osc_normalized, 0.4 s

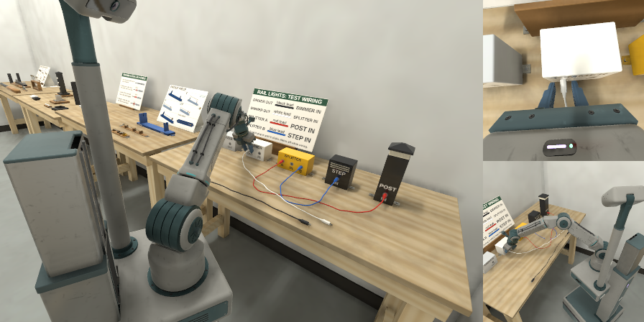R 569 539 50, 46 21 -86, 43 -90 0, 32. Base. Camera -31 -499 519, 43 80 -41, 89 -45 5

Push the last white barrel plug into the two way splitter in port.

[-0.180, -0.164, 0.213, 0.003, -0.003, -0.117, 0.42, 0.000, 0.000, 0.000]
